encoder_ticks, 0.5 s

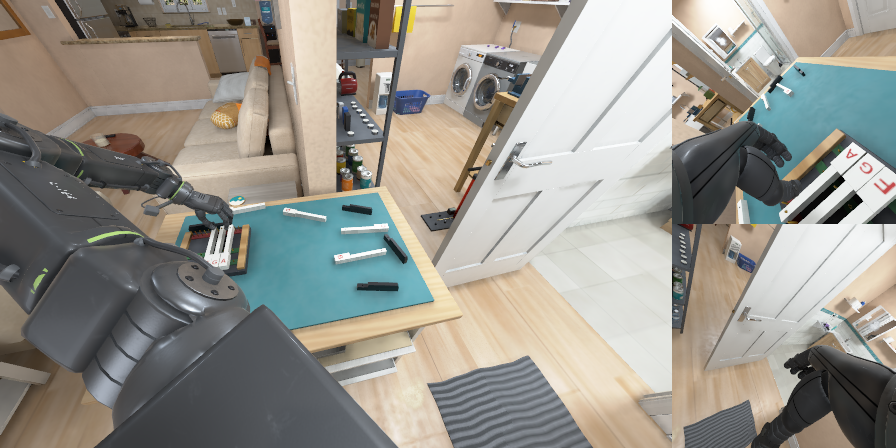R joints 161 30 -135 76 -54 76 -151, 518 -216 1413, 0 0 -100, 100 0 0, 81, tips 13 -10 103, 18 89 104, 3 90 105, -11 90 102, -24 88 86. L joints 35 114 -87 80 -7 58 64, 220 617 951, 0 -1 -100, -76 65 -1, 25, tips 13 -21 104, 18 -58 106, 3 -59 106, -10 -58 102, -23 -60 92. Torso joints 761. Base. Head 42 46. Camera 112 56 1432, 52 46 -72, 67 -74 0
3885,2394,516,2908,1431,2913,328,81,13,-10,103,18,89,104,3,90,105,-11,90,102,-24,88,86,2442,3348,1056,2957,1968,2713,2771,25,13,-21,104,18,-58,106,3,-59,106,-10,-58,102,-23,-60,92,761,0,0,2048,2524,2571

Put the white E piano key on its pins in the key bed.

3885,2395,515,2909,1430,2912,328,81,13,-10,103,18,89,104,3,90,105,-11,90,102,-24,88,86,2468,3330,1074,2946,2010,2627,2781,26,13,-20,104,18,-58,106,3,-59,106,-10,-58,102,-23,-60,92,761,0,0,2048,2524,2571
